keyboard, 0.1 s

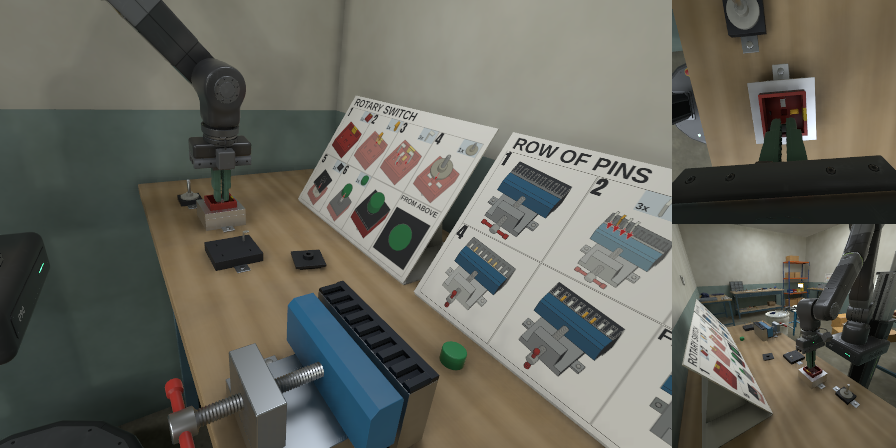R -221 285 719, -7 99 12, 86 0 51, 5. Camera 351, 3 42 91, 100 -8 0

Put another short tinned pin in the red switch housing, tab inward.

> f6 x5
